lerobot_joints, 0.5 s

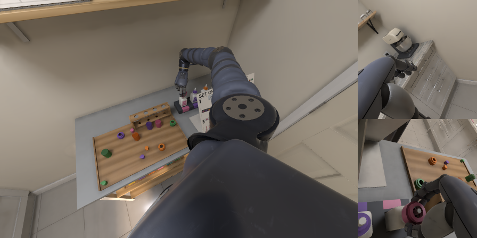R joints 75 64 -103 41 129 -97 -142, 421 -565 148, -1 -1 -100, -40 92 0, 34, tips 15 21 124, 23 69 126, 6 70 125, -10 43 56, -22 42 51. L joints 46 110 -46 141 44 -56 78, 429 420 386, 32 11 -94, -88 -32 -34, 96, tips 15 12 123, 21 -106 124, 4 -106 125, -13 -107 122, -28 -104 102. Torso joints 852. Base. Head -54 55. Camera 92 -58 702, 34 -46 -82, -81 -59 0
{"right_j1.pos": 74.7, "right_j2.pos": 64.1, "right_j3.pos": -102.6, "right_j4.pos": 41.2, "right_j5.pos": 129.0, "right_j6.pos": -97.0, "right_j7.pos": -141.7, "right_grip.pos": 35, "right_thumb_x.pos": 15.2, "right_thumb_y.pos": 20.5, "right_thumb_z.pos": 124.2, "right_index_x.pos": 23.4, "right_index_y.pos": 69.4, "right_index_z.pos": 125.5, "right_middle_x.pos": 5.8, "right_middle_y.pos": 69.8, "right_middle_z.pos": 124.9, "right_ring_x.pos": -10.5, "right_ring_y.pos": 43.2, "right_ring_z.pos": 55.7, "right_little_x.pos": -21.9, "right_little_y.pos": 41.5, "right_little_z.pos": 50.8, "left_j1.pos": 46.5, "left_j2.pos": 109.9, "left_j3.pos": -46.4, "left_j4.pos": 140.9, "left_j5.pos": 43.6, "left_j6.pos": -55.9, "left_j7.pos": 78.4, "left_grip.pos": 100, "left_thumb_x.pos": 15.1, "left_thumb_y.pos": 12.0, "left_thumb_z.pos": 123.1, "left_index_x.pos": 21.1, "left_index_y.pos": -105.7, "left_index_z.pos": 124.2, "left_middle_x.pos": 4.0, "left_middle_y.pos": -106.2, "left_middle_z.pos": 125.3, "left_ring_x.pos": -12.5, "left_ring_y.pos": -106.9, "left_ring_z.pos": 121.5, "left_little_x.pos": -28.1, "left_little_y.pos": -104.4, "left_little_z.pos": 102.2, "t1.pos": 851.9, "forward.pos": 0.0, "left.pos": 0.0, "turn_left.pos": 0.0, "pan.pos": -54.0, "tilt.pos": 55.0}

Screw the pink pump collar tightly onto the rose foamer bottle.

{"right_j1.pos": 73.4, "right_j2.pos": 63.3, "right_j3.pos": -102.4, "right_j4.pos": 40.2, "right_j5.pos": 129.1, "right_j6.pos": -96.5, "right_j7.pos": -142.2, "right_grip.pos": 20, "right_thumb_x.pos": 16.3, "right_thumb_y.pos": 41.1, "right_thumb_z.pos": 119.2, "right_index_x.pos": 22.7, "right_index_y.pos": 60.1, "right_index_z.pos": 123.3, "right_middle_x.pos": 6.2, "right_middle_y.pos": 59.5, "right_middle_z.pos": 122.0, "right_ring_x.pos": -10.2, "right_ring_y.pos": 42.8, "right_ring_z.pos": 55.6, "right_little_x.pos": -21.2, "right_little_y.pos": 40.9, "right_little_z.pos": 51.5, "left_j1.pos": 46.5, "left_j2.pos": 109.9, "left_j3.pos": -46.4, "left_j4.pos": 140.9, "left_j5.pos": 43.6, "left_j6.pos": -55.9, "left_j7.pos": 78.4, "left_grip.pos": 100, "left_thumb_x.pos": 15.1, "left_thumb_y.pos": 12.0, "left_thumb_z.pos": 123.1, "left_index_x.pos": 21.1, "left_index_y.pos": -105.6, "left_index_z.pos": 124.2, "left_middle_x.pos": 4.0, "left_middle_y.pos": -106.2, "left_middle_z.pos": 125.3, "left_ring_x.pos": -12.6, "left_ring_y.pos": -106.9, "left_ring_z.pos": 121.5, "left_little_x.pos": -28.2, "left_little_y.pos": -104.4, "left_little_z.pos": 102.2, "t1.pos": 851.9, "forward.pos": 0.0, "left.pos": 0.0, "turn_left.pos": 0.0, "pan.pos": -53.9, "tilt.pos": 55.0}
